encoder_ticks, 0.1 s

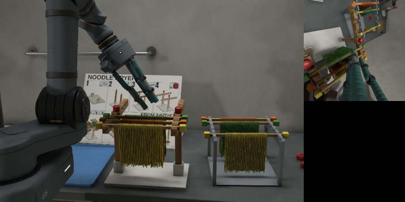R joints -54 -38 5 116 -60 77 -31, 314 405 275, 57 1 -82, 71 49 49, 31. Torso joints 750. Base. Camera 504 -713 581, -16 95 -26, 99 16 -2
1437,1620,2104,3373,1362,2921,1694,31,750,0,0,2048

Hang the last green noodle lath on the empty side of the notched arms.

1435,1621,2104,3371,1359,2925,1693,31,750,0,0,2048
